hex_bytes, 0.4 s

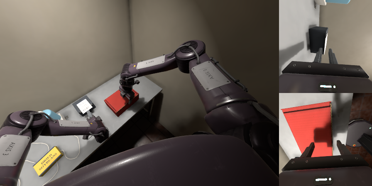R -101 623 398, -16 99 4, 70 14 -70, 77. L -364 657 295, -64 10 76, -8 -100 6, 21. Base. Camera 738, 0 81 59, 100 0 0

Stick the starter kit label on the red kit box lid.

7B25A66B287F7F87F7A738058058CC817801814CF0800800800
